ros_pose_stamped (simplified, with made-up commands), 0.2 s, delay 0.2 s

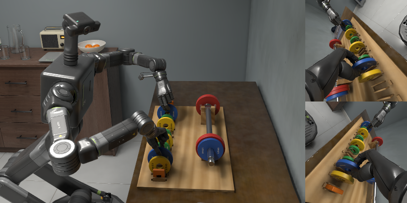R 462 -232 101, 34 0 -94, -1 100 0, 20, tips 15 29 125, 24 64 125, 6 64 125, -10 40 66, -21 39 60. L 458 186 102, 34 0 -94, -2 100 0, 20, tips 15 -29 124, 24 -64 125, 6 -64 125, -10 -40 66, -21 -39 60. Base. Camera 615 -1563 951, -12 90 -42, 99 11 -3
right_pose: {position: {x: 0.4624, y: -0.2325, z: 0.1009}, orientation: {x: -0.004, y: 0.985, z: 0.000, w: 0.175}}
right_gripper: {position: 0.0197}
right_thumb: {thumb_x: 0.0150, thumb_y: 0.0294, thumb_z: 0.1246}
right_index: {index_x: 0.0238, index_y: 0.0638, index_z: 0.1252}
right_middle: {middle_x: 0.0060, middle_y: 0.0644, middle_z: 0.1250}
right_ring: {ring_x: -0.0098, ring_y: 0.0403, ring_z: 0.0659}
right_little: {little_x: -0.0214, little_y: 0.0389, little_z: 0.0596}
left_pose: {position: {x: 0.4580, y: 0.1858, z: 0.1020}, orientation: {x: -0.010, y: 0.985, z: 0.000, w: 0.174}}
left_gripper: {position: 0.0199}
left_thumb: {thumb_x: 0.0151, thumb_y: -0.0293, thumb_z: 0.1242}
left_index: {index_x: 0.0236, index_y: -0.0642, index_z: 0.1254}
left_middle: {middle_x: 0.0063, middle_y: -0.0642, middle_z: 0.1251}
left_ring: {ring_x: -0.0098, ring_y: -0.0400, ring_z: 0.0661}
left_little: {little_x: -0.0215, little_y: -0.0391, little_z: 0.0595}
base: {forward: 0.0000, left: 0.0000, turn_left: 0.000}

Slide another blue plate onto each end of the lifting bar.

right_pose: {position: {x: 0.4626, y: -0.2328, z: 0.1008}, orientation: {x: -0.004, y: 0.985, z: 0.000, w: 0.175}}
right_gripper: {position: 0.0113}
right_thumb: {thumb_x: 0.0149, thumb_y: 0.0354, thumb_z: 0.1246}
right_index: {index_x: 0.0238, index_y: 0.0598, index_z: 0.1251}
right_middle: {middle_x: 0.0060, middle_y: 0.0604, middle_z: 0.1250}
right_ring: {ring_x: -0.0098, ring_y: 0.0404, ring_z: 0.0659}
right_little: {little_x: -0.0209, little_y: 0.0388, little_z: 0.0588}
left_pose: {position: {x: 0.4579, y: 0.1858, z: 0.1023}, orientation: {x: -0.010, y: 0.985, z: 0.000, w: 0.174}}
left_gripper: {position: 0.0121}
left_thumb: {thumb_x: 0.0151, thumb_y: -0.0343, thumb_z: 0.1242}
left_index: {index_x: 0.0236, index_y: -0.0591, index_z: 0.1254}
left_middle: {middle_x: 0.0063, middle_y: -0.0592, middle_z: 0.1251}
left_ring: {ring_x: -0.0100, ring_y: -0.0401, ring_z: 0.0661}
left_little: {little_x: -0.0212, little_y: -0.0389, little_z: 0.0597}
